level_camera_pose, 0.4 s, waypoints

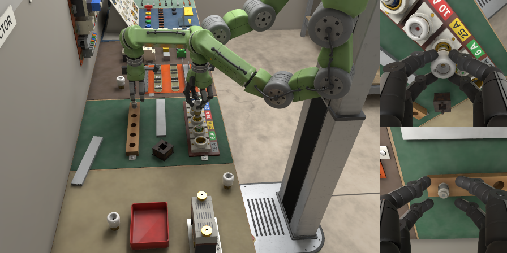R -193 842 1196, 0 100 0, 8 0 -100, 32, tips 19 -24 146, 18 24 146, -18 24 146, -18 -24 146. L 47 808 1101, 0 100 0, 77 0 -64, 13, tips 19 14 147, 18 -15 146, -18 -15 147, -18 14 146. Base. Camera 927, 1 64 77, 100 -2 0
R452711549500600500508500400032t500500500i500500500m500500500r500500500 L512702525500600500577500436013t500500500i500500500m500500500r500500500 B500500500

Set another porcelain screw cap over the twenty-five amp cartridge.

R452711549499600500508500400032t500500501 L512707525500600500577500436000t499489496i501517493m501517493r501485493 B499500500
